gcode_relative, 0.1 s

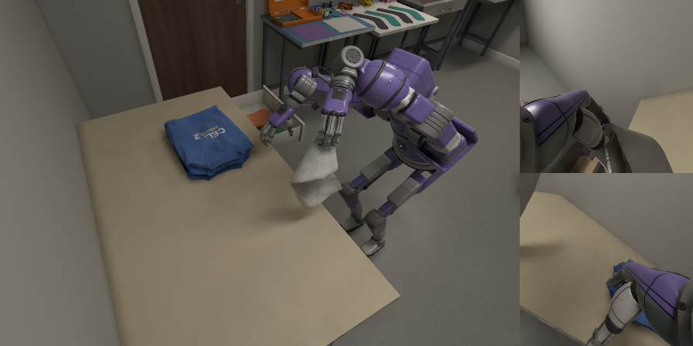R 592 -179 933, 0 0 -100, 100 0 0, 96, tips 15 -12 123, 21 102 125, 4 106 125, -12 107 121. L 661 130 1185, 30 29 -91, -65 -63 -42, 1, tips 17 -39 123, 20 -56 126, 4 -54 124, -13 -50 122. Base. Camera 1107 576 1697, -34 -59 -73, -88 48 2

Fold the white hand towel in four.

T2 G91 G1 X-0.5 Y-3.6 Z5.9 A0.0 B-0.3 C-0.7 S0.0
